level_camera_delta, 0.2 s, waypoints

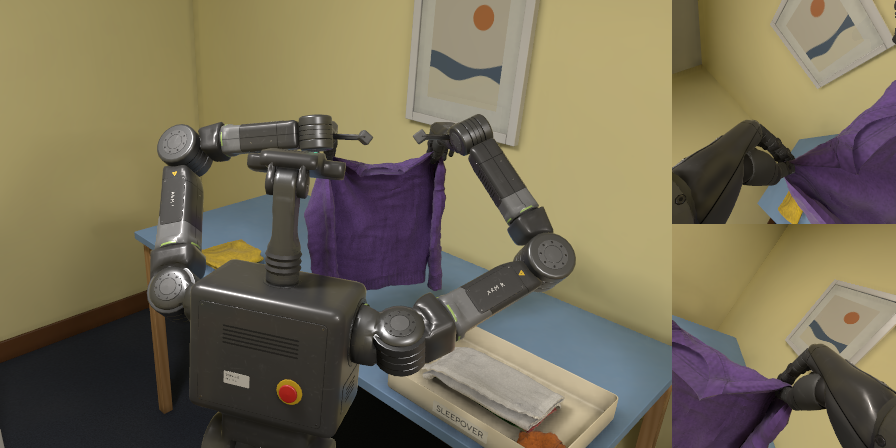R 250 459 1484, -8 85 52, -12 -53 84, 0, tips 14 43 125, 22 50 126, 8 52 127, -12 47 122, -28 49 109. L -3 459 1465, 3 84 53, -6 54 -84, 0, tips 17 -42 125, 23 -52 126, 8 -50 126, -13 -47 122, -28 -49 109. Base. Camera 1721, 1 40 92, 100 -3 0

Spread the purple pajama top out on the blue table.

R499500501500500500500t505531484i497481491m497487494r500501500l500500500 L499500501500500500501t502466483i496518492m496512494r500500500l500500500 B485462529
